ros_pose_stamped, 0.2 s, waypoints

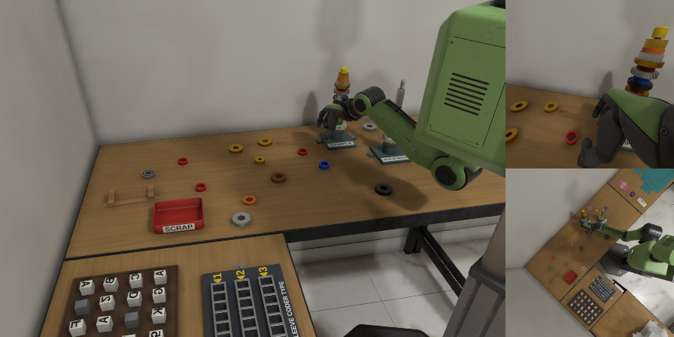R 561 -167 86, 32 37 -87, 82 -57 6, 27, tips 16 18 107, 16 75 108, 6 44 74, -10 41 66. Base. Camera -197 674 704, 66 -50 -56, -61 -79 -2
pose: {position: {x: 0.5614, y: -0.1673, z: 0.0855}, orientation: {x: -0.855, y: -0.454, z: -0.234, w: 0.089}}
gripper: {position: 0.0269}
thumb: {thumb_x: 0.0161, thumb_y: 0.0178, thumb_z: 0.1069}
index: {index_x: 0.0162, index_y: 0.0755, index_z: 0.1079}
middle: {middle_x: 0.0064, middle_y: 0.0439, middle_z: 0.0741}
ring: {ring_x: -0.0098, ring_y: 0.0405, ring_z: 0.0665}
base: {forward: 0.0000, left: 0.0000, turn_left: 0.000}

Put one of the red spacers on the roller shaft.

pose: {position: {x: 0.5814, y: -0.1522, z: 0.0580}, orientation: {x: -0.850, y: -0.461, z: -0.235, w: 0.102}}
gripper: {position: 0.0270}
thumb: {thumb_x: 0.0161, thumb_y: 0.0177, thumb_z: 0.1068}
index: {index_x: 0.0161, index_y: 0.0753, index_z: 0.1078}
middle: {middle_x: 0.0064, middle_y: 0.0436, middle_z: 0.0739}
ring: {ring_x: -0.0099, ring_y: 0.0407, ring_z: 0.0658}
